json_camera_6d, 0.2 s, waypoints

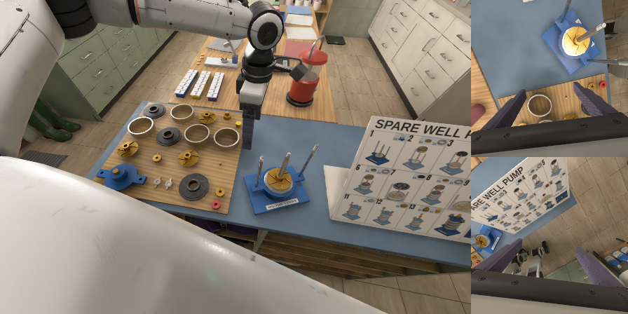R 481 59 151, 0 58 81, 62 64 -45, 128. L 48 -80 532, 0 59 81, -27 78 -56, 112. Base. Head 23 54. Camera 1358, 0 -58 -81
{"right": {"position": [0.481, 0.059, 0.151], "rotation": [0.781, -0.506, 0.365, 0.624, 0.635, -0.455], "gripper": 0.128}, "left": {"position": [0.048, -0.080, 0.532], "rotation": [0.962, 0.221, -0.162, -0.274, 0.780, -0.563], "gripper": 0.112}, "base": [0.000, 0.000, 0.000], "head": [0.398, 0.950]}

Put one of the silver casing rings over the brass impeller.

{"right": {"position": [0.481, 0.059, 0.151], "rotation": [0.777, -0.511, 0.367, 0.629, 0.632, -0.452], "gripper": 0.128}, "left": {"position": [-0.007, -0.092, 0.608], "rotation": [0.962, 0.224, -0.155, -0.273, 0.783, -0.559], "gripper": 0.112}, "base": [0.000, 0.000, 0.000], "head": [0.397, 0.948]}
